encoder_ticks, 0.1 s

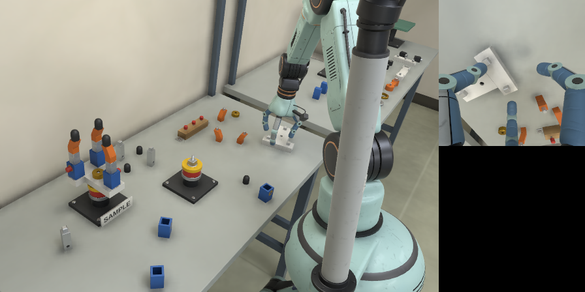R joints 44 25 118 13 31 -98, 288 -296 865, 0 1 -100, 72 69 1, 84, tips 0 -50 146, 43 25 146, -43 25 146. Torso joints 253. Base. Camera -167 821 1609, 43 -70 -57, -81 -58 11
2546,2333,3392,2194,2403,929,84,0,-50,146,43,25,146,-43,25,146,253,0,0,2048

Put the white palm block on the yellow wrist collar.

2571,2372,3345,2189,2409,911,84,0,-50,146,44,26,146,-44,26,146,253,0,0,2048
